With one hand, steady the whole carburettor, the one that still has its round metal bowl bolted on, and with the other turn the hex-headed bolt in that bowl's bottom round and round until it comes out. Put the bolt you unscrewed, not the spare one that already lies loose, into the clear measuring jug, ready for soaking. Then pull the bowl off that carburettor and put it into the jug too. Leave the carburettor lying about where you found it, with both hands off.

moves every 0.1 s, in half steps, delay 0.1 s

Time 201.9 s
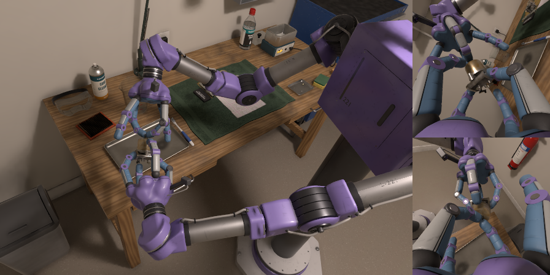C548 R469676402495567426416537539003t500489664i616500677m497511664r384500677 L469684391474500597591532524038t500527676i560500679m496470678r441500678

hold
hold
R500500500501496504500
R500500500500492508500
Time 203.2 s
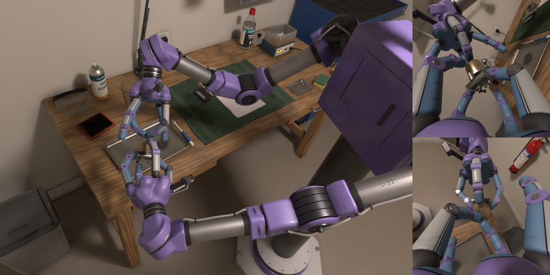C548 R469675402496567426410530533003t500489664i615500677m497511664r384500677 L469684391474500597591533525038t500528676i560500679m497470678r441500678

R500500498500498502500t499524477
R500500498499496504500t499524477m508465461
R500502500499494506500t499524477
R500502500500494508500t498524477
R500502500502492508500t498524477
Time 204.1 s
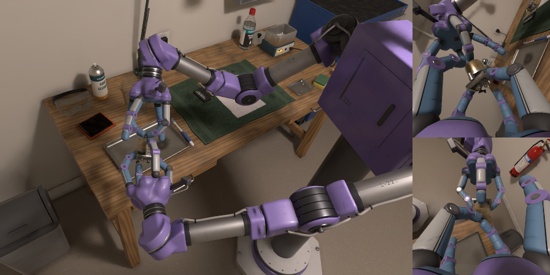C548 R469675402496567426406523527003t500488664i615500677m497511664r384500677 L469684391474500596591533525038t500527676i560500679m497470678r441500678

R500502498500492510500t498524476m508465460
R500500498500492510500t498524476
R500500498500490510500t498524476m508465460
R500500498500492508500t498524476
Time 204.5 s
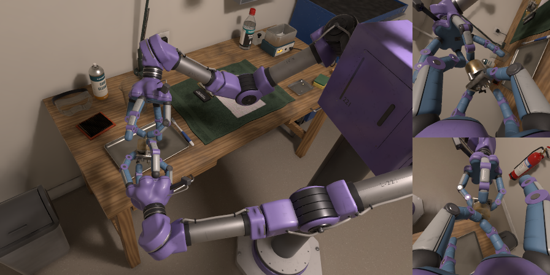C548 R469676402495567426404517522003t500488664i615500677m497511665r384500677 L469684391474500596591532525038t500527676i560500679m497470678r441500678

Rt498524476m509465460
Rt498524476
Rt498524476
Rt498524476m510465460
Rt498519483m505470470
R500502500501504496500t499507495m503489492
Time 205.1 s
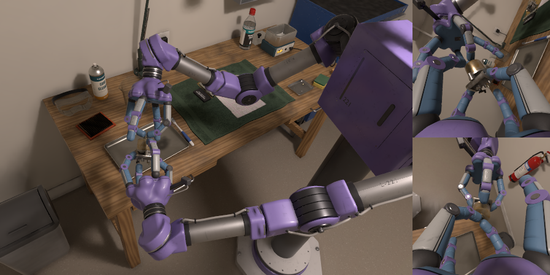C548 R469675402495567426403514518004t500488664i615500677m498511665r384500677 L469684391474500596591532525038t500527676i560500679m497470678r441500678

R500502500500508492500t500499500m499501500
R500500498500510490500t500497500m499503500
R500500498499510488500t500494500m499506500
R500500500500510490500t500490499i515500492m501510499r485500492
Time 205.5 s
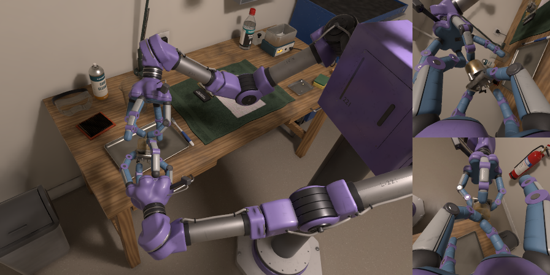C548 R469676402495567426405520524007t500486664i615500677m497513664r384500677 L469684391474500597591532524038t500527676i560500679m496470678r441500678

R500498502498508492500t500494499i521500489m502507499r483500491
R501494506498508492500t500498499i520500488m502504499r483500490
R500490510500510490500i515500489m502501500r484500489
R501490512500516482500t500501500i505500496r487500490
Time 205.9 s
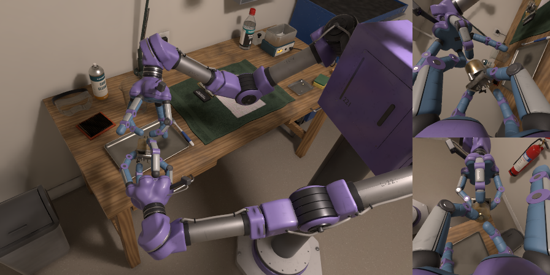C548 R469675403495567426408527530022t500479663i636500666m499520663r366500667 L469684391474500597592532524038t500527676i560500679m496470678r441500678

R501488512499522476500i505500496r491500493
R501488512498524474500t500501500i505500496
R503490512498524474500i505500496r498500498
R500492510498524472500i505500495
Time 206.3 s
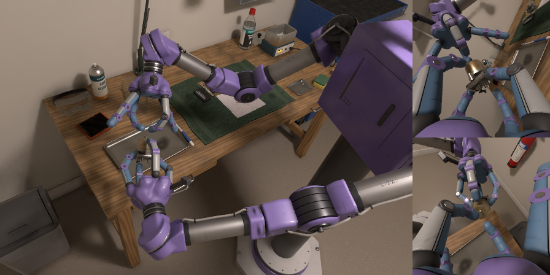C548 R469672406495567426420542544021t500480663i642500661m500520663r355500658 L469684391474500597592532524038t500527676i560500679m496470678r441500678

R500492508498524472500
R501492506498524474500i504500496r499500499
R501494506499522476500
R501498504499518480500
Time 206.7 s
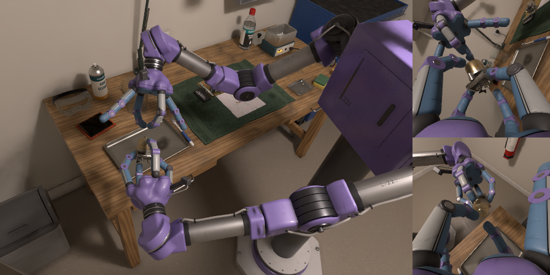C548 R469671407495567426440557556020t500480663i642500661m500520663r354500658 L469684391474500597592532524038t500527676i560500679m496470678r441500678

R498498502500516484500
R500498500500510490500
Ri505500496
hold
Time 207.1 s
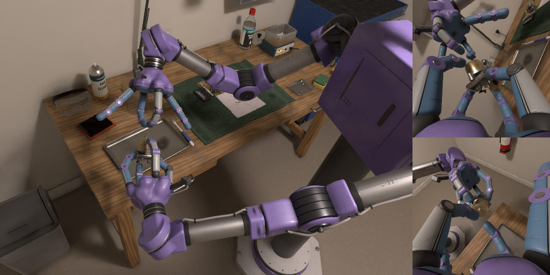C548 R469670408495567426452563561020t500480663i643500661m500520663r354500658 L469684391474500597592532524038t500527676i560500679m496470678r441500678

Ri503500497
hold
Rt500509505i501500499m500491500r501500500
Ri483500513r518500513
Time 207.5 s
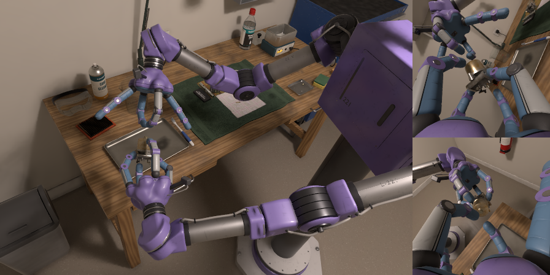C548 R469670408495567426451563561020t500481664i646500657m500520663r354500658 L469684391474500597592532524038t500527676i560500679m496470678r441500678

Rt500507504i481500515m500491500r520500514
Rt500501503i480500514m500492500r520500513
Rt500499503i479500512m500495502r521500511
Ri478500511m500499503r522500510
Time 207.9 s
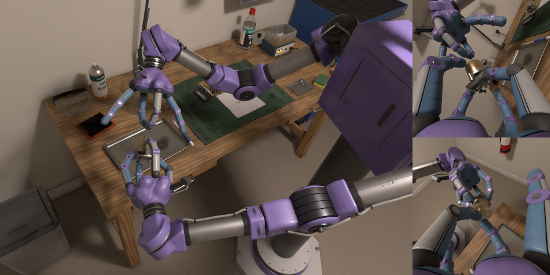C548 R469670408495567426451563561001t500489670i626500672m500509664r376500672 L469684391474500597592532524038t500527676i560500679m496470678r441500678

Rt500499502i478500509m500502505r522500509
Ri477500508m500503505r523500507
Ri477500506m500504505r523500505
Ri477500505m500505505r523500504
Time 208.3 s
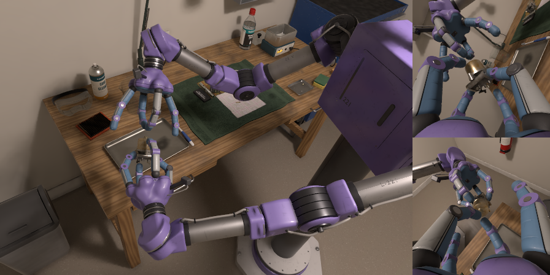C548 R469670408495567426451563561004t500487672i598500684m500511670r405500684 L469684391474500597592532524038t500527676i560500679m496470678r441500678

Ri476500503m500505505r523500502
Rt500499501i476500502m500505505r523500501
Rt500496504i476500500m500505505r523500499
Rt500493506i505500497r495500497
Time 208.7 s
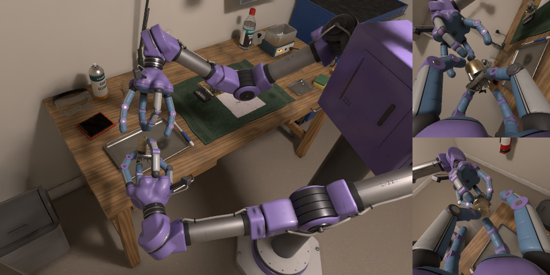C548 R469670408495567426451563561011t500487673i568500689m500517677r433500686 L469684391474500597592532524038t500527676i560500679m496470678r441500678

Ri484500498r523500496
Ri477500497r517500499
Ri477500497r515500500
Ri479500495r514500499
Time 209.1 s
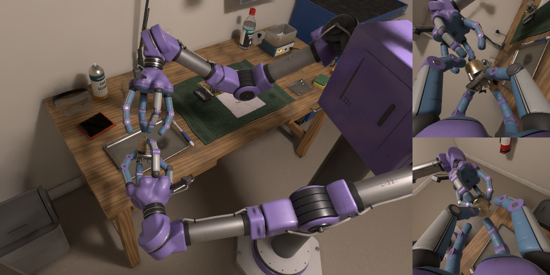C548 R469670408495567426451563561020t500480679i548500686m500520679r453500684 L469684391474500597592532524038t500527676i560500679m496470678r441500678

Ri481500495r515500498
Ri484500496r516500497
Ri486500497r516500496
Rr514500496
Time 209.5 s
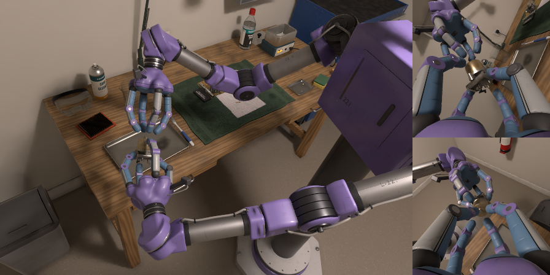C548 R469670408495567426451563561020t500480679i526500681m500520679r469500682 L469684391474500597592532524038t500527676i560500679m496470678r441500678

hold
Ri498500499r504500499
hold
hold
Rt500515497i490500499m500490498r510500499
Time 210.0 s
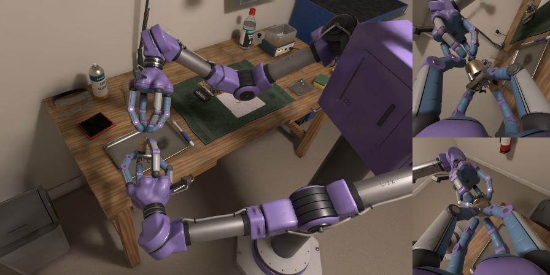C548 R469670408495567426451563561020t500480679i519500679m500520679r480500679 L469684391474500597592532524038t500527676i560500679m496470678r441500678

hold
Ri489500497m500489497r511500497
Ri492500497m500492498r509500497
Ri492499496
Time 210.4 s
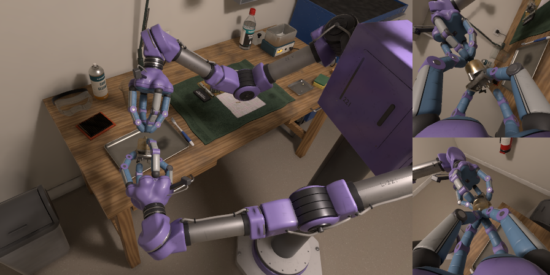C548 R469670408495567426451563561000t500491678i513501679m500511678r487501679 L469684391474500597592532524038t500527676i560500679m496470678r441500678

Rm500494497
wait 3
Rt500492501i505500499m500507501r495500500
hold
Rt500493501i504500500r496500499
Rm500502500
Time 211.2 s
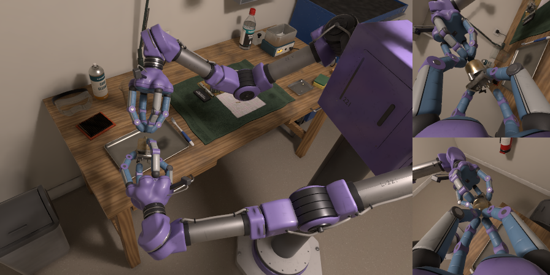C548 R469670408495567426451563561012t500484679i516500678m500516679r484500679 L469684391474500597592532524038t500527676i560500679m496470678r441500678

hold
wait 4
R501506496498500500500
R500510492496498501500
R499512488
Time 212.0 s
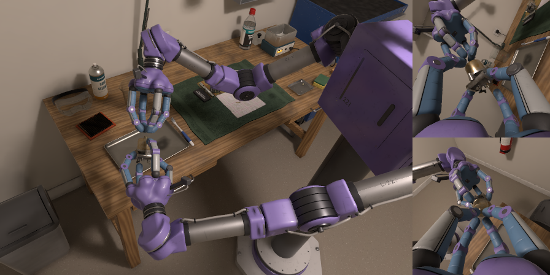C548 R469671408495567426451563560014t500483679i517500679m500517679r483500679 L469684391474500597592532524038t500527676i560500679m496470678r441500678

R499512488
R502508489
R500506492
R499504494
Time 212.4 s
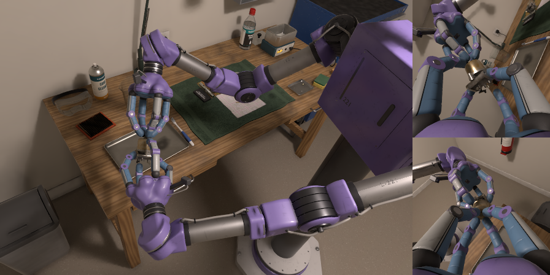C548 R469673405496566425451564559014t500483679i517500679m500517679r483500679 L469684391474500597592532524038t500527676i560500679m496470678r441500678

R499504496
hold
R499504496t500499500
hold
